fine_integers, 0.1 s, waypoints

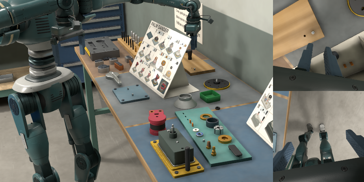R 391 -138 327, 0 0 -100, 0 -100 0, 110. L 388 646 153, 0 0 -100, 35 -94 0, 24. Base. Camera 1665 -1101 832, -64 66 -39, 73 68 -6
39072,-13840,32730,31412,-7,26,11000,38846,64643,15325,-30863,-5634,-65,2432,0,0,0

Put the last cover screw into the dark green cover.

39230,-13951,32641,31423,-8,-14,11000,38982,64543,15336,-30834,-5586,-59,2344,-981,763,-62
